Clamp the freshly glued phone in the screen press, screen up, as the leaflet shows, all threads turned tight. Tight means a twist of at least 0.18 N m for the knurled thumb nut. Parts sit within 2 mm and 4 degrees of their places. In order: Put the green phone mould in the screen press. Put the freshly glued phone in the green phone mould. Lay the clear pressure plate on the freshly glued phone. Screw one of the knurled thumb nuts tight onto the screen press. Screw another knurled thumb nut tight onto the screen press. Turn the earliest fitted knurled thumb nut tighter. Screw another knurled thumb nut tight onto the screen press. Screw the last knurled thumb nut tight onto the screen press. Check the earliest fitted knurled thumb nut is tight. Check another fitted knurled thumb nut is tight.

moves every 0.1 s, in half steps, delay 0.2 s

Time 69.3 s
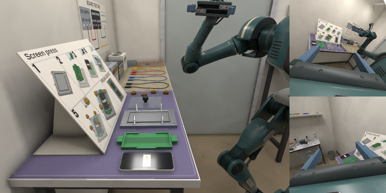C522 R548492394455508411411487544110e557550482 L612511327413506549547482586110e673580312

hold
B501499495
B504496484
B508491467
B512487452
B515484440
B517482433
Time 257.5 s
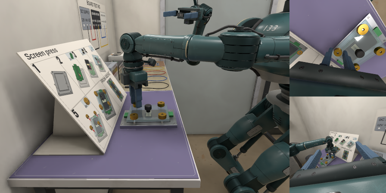C522 R530492454423508437437487576110e574550530 L488567394500600500565500424033e552516353

L500500500500378500500
L500500500498376499500
L500500500498376499500
L500500500500378500500
L500500500500378500500
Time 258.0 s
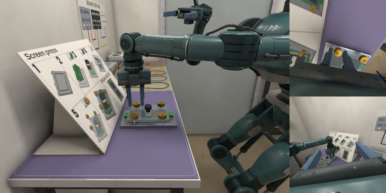C522 R530492454423508437437487576110e574550530 L488567394500600499597500525033e552516353

L500500500500386500500
L500500500499426497500
hold
L499500502500496500500
hold
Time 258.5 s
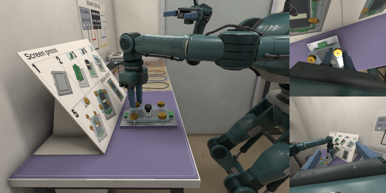C522 R530492454423508437437487576110e574550530 L488567394501600500551500586033e552516353

hold
L501500498500534500481
L501500498500570500500
L500500500502586501500
L500502500502586501500
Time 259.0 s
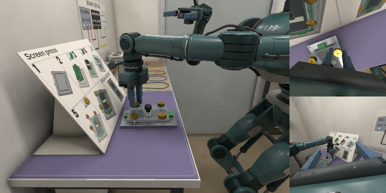C522 R530492454423508437437487576110e574550530 L488567394500600500570500571025e552516353

L500502500502586501500
L500500500500582500500
L500500500500552500500
L500500500500522500500
hold
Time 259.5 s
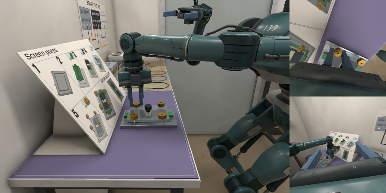C522 R530492454423508437437487576110e574550530 L488567394500600500599500511025e552516353

hold
L500500500500500500517
hold
hold
hold
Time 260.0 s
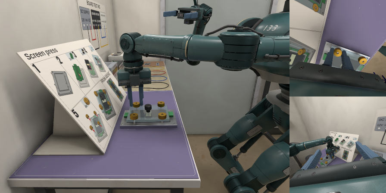C522 R530492454423508437437487576110e574550530 L488567394500600500600500509039e552516353

hold
L500496500
L500488500
L512478499
L529472500
L556472498e519482447
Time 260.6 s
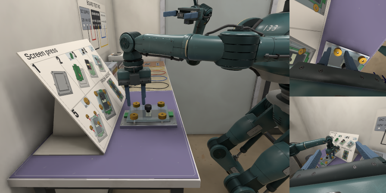C522 R530492454423508437437487576110e574550530 L488566394500600500600500509042e552515352

L580480496e526486431
L587496495e532494429
L577510497
L549526499
L525534499
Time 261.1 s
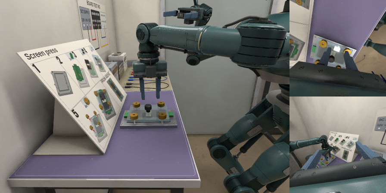C522 R530492454423508437437487576110e574550530 L506562393499600500600501509042e558512337

L507526499
L502514501500500500500
L500506500
hold
hold
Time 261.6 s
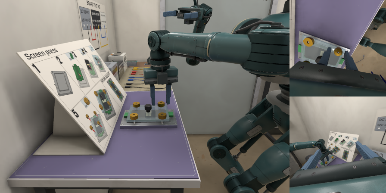C522 R530492454423508437437487576110e574550530 L511567393500600500600500509042e559515334

hold
hold
L500500500500540500472
L502500501500580500500
L502500501500598500500
L500500500502598501500
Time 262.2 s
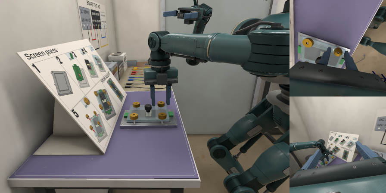C522 R530492454423508437437487576110e574550530 L511567393500600500599500490034e559515334

L500500500502600501500
L500500500502600501500
L500500500500600500500
L500500500500594500500
L500500500500562500500
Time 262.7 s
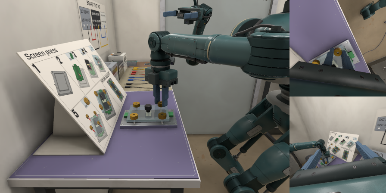C522 R530492454423508437437487576110e574550530 L511567393500600501555501416025e559516334

hold
L500500500500504500500
hold
L500500500500506500500
L500500500500540500500e500496500
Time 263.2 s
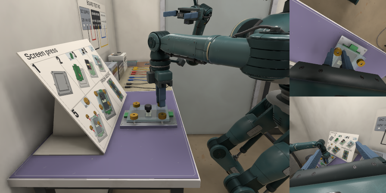C522 R530492454423508437437487576110e574550530 L511567393500600500522500402025e559517335

L500500500500576500500
L500502500502594501500
L501502498502594501500
L501500498500560500500
L501500498500522500500
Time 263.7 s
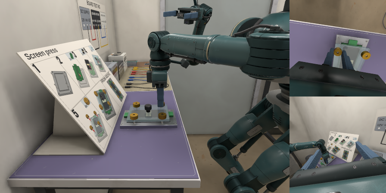C522 R530492454423508437437487576110e574550530 L511567393500600501469501405025e559517334

hold
hold
L500500500500502500518
hold
hold
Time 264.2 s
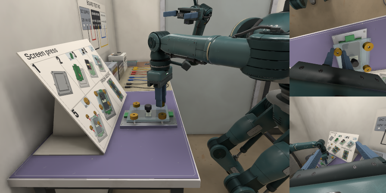C522 R530492454423508437437487576110e574550530 L511567393500600501453501412024e559517334

L500500500
hold
L500494500
L500488500
L498474499500494500500
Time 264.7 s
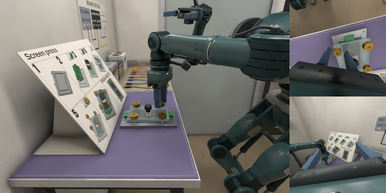C522 R530492454423508437437487576110e574550530 L511567393500600501452501412042e559517334

L495462496500486500500
L489452490500466500500
L483448485500442500500
L475446477498420499500e502468505
L471446473498404499500e500466509
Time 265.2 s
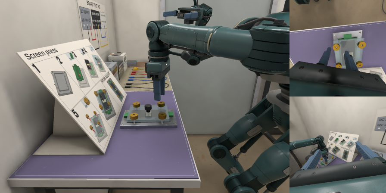C522 R530492454423508437437487576110e574550530 L509557391500600501475501403042e559512335

L467448471500396500500e500470509
L468452469500394500500
L468468469498396499500
L467490471499396497500
L467518471500396500500
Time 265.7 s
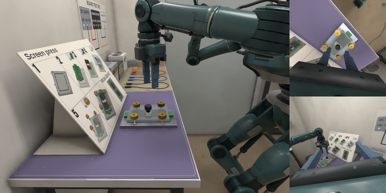C522 R530492454423508437437487576110e574550530 L500544383500600500562500422042e559505338

L468540469500394500500
L468554469498394499500
L467558471498396499500
L471560473498404499500
L474560475500416500500
